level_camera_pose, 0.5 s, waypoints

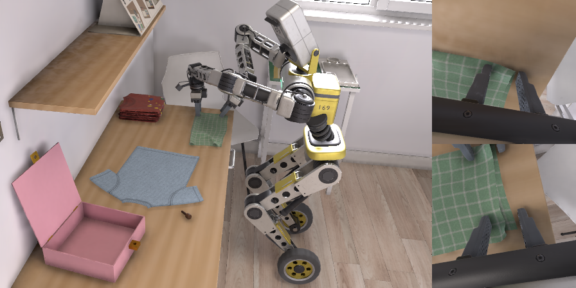R 92 985 1882, -50 86 4, 9 1 100, 40. L -23 988 1884, 10 100 -1, 9 0 100, 38. Base. Camera 1002, 3 53 85, 100 -6 0
R523746720450586504509501600040 L494747721510600499509500600038 B500500500

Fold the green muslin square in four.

R523747721450587504509501600037 L494747721510600499509500600032
